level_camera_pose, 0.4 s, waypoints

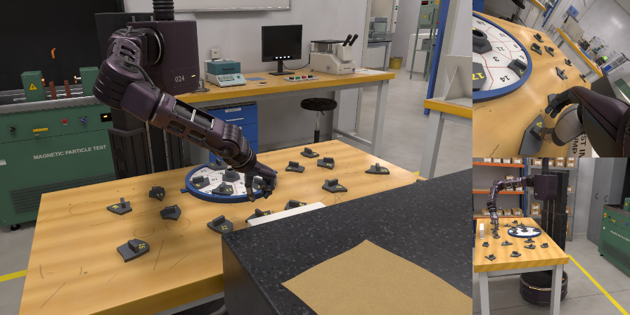R 46 432 823, 0 100 0, 83 0 56, 24, tips 12 21 105, 20 58 105, 6 58 105, -8 34 55, -18 34 49. Base. Camera 497, -1 36 93, 100 3 0
R511608456500600500583500556024t500500500i500500500m500500500r500500500l500500500 B500500500

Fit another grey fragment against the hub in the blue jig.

R511611453500600500585500553024r500500499
